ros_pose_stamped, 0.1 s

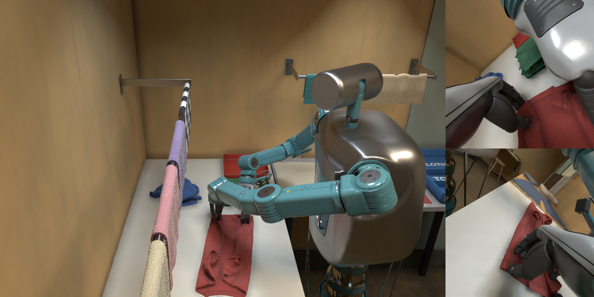R 364 -186 16, 0 0 -100, 21 98 0, 23, tips 15 27 125, 21 66 125, 4 66 125. L 485 -199 19, 0 0 -100, -24 97 0, 23, tips 15 -28 124, 21 -66 126, 4 -66 125. Base. Camera 478 1131 986, -1 -89 -45, -100 1 0
right_pose: {position: {x: 0.3638, y: -0.1860, z: 0.0157}, orientation: {x: 0.107, y: 0.994, z: 0.002, w: 0.002}}
right_gripper: {position: 0.0233}
right_thumb: {thumb_x: 0.0149, thumb_y: 0.0272, thumb_z: 0.1246}
right_index: {index_x: 0.0209, index_y: 0.0656, index_z: 0.1252}
right_middle: {middle_x: 0.0041, middle_y: 0.0655, middle_z: 0.1249}
left_pose: {position: {x: 0.4851, y: -0.1994, z: 0.0190}, orientation: {x: -0.119, y: 0.993, z: 0.001, w: 0.001}}
left_gripper: {position: 0.0235}
left_thumb: {thumb_x: 0.0149, thumb_y: -0.0276, thumb_z: 0.1242}
left_index: {index_x: 0.0211, index_y: -0.0660, index_z: 0.1257}
left_middle: {middle_x: 0.0040, middle_y: -0.0662, middle_z: 0.1251}
base: {forward: 0.0000, left: 0.0000, turn_left: 0.000}

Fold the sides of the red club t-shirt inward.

right_pose: {position: {x: 0.3637, y: -0.1862, z: 0.0119}, orientation: {x: 0.107, y: 0.994, z: 0.000, w: 0.000}}
right_gripper: {position: 0.0072}
right_thumb: {thumb_x: 0.0159, thumb_y: 0.0414, thumb_z: 0.1210}
right_index: {index_x: 0.0209, index_y: 0.0581, index_z: 0.1231}
right_middle: {middle_x: 0.0041, middle_y: 0.0632, middle_z: 0.1238}
left_pose: {position: {x: 0.4853, y: -0.1977, z: 0.0161}, orientation: {x: -0.119, y: 0.993, z: 0.001, w: 0.000}}
left_gripper: {position: 0.0048}
left_thumb: {thumb_x: 0.0164, thumb_y: -0.0427, thumb_z: 0.1201}
left_index: {index_x: 0.0206, index_y: -0.0555, index_z: 0.1226}
left_middle: {middle_x: 0.0040, middle_y: -0.0619, middle_z: 0.1235}
